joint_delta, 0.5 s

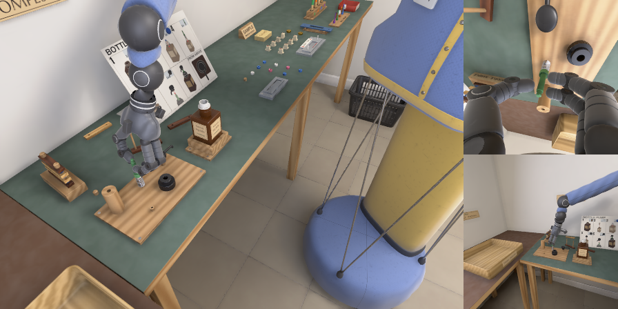R joints 99 34 -115 98 -58 -13 28, 883 -169 88, 35 4 -94, -54 83 -16, 20, tips 0 -22 158, 15 21 160, -15 20 160. Torso joints 716. Base. Camera 829 449 651, -25 -68 -69, -93 38 -3

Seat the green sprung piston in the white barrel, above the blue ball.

R499500500500501499499489t500506500i500495500m500496500
